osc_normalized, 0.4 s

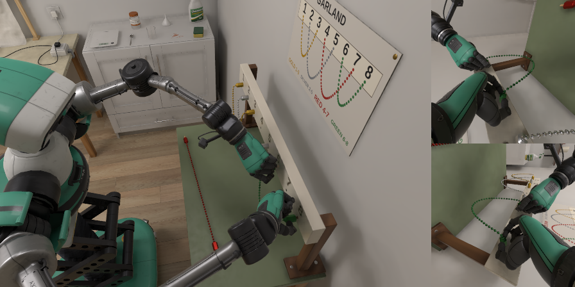R 697 -275 245, 79 -6 -62, -2 99 -11, 4, tips 19 33 106, 19 59 108, 6 45 63, -11 44 55, -22 42 51. L 698 -118 245, 78 4 -62, 4 99 12, 4, tips 19 -33 106, 18 -59 108, 6 -45 62, -10 -43 56, -22 -42 51. Base. Camera 473 -562 869, 10 67 -73, 99 -17 -2

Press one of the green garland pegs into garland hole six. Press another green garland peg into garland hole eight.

[0.042, -0.006, -0.006, 0.000, 0.000, 0.000, 1.00, 0.000, 0.000, 0.000, 0.000, 0.000, 0.000, 0.000, 0.000, 0.000, 0.000, 0.000, 0.000, 0.000, 0.000, 0.000, 0.042, 0.004, -0.005, 0.000, -0.002, -0.004, 1.00, 0.000, 0.000, 0.000, 0.000, 0.000, 0.000, 0.000, 0.000, 0.000, 0.000, 0.000, 0.000, 0.000, 0.000, 0.000, -0.002, 0.000, -0.001]
